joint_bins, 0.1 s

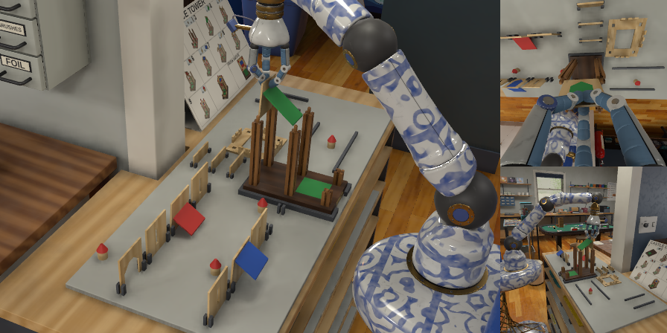R joints -1 38 -45 59 27 98 86, 541 -179 282, -6 8 -99, -52 -85 -4, 0, tips 0 -7 145, 6 1 144, -9 5 146. Torso joints 528. Base. Camera 36 1105 991, 32 -76 -57, -91 -41 4

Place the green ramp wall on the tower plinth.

128 128 128 130 128 127 128 36 128 128 128 128 128 128 128 128 128 128 128 128 128
